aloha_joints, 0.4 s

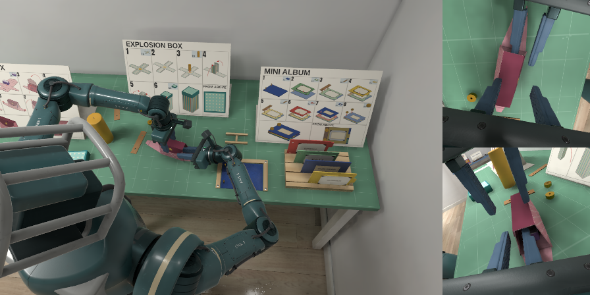R joints 45 26 -62 77 -62 56 -72, 461 36 49, -13 92 -36, 99 8 -14, 20. L joints 93 26 -104 95 -89 77 -16, 459 85 88, -1 1 -100, -100 -9 1, 48. Torso joints 383. Base. Camera -4 -377 1056, 46 24 -85, 43 -90 -3
[1.616, 0.455, -1.823, 1.664, -1.549, 1.347, -0.280, 0.44, 0.791, 0.450, -1.089, 1.346, -1.080, 0.971, -1.256, 0.18, 0.383, 0.000, 0.000, 0.000]

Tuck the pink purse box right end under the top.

[1.609, 0.444, -1.820, 1.620, -1.545, 1.348, -0.322, 0.38, 0.793, 0.487, -1.072, 1.365, -1.064, 0.997, -1.258, 0.12, 0.383, 0.000, 0.000, 0.000]
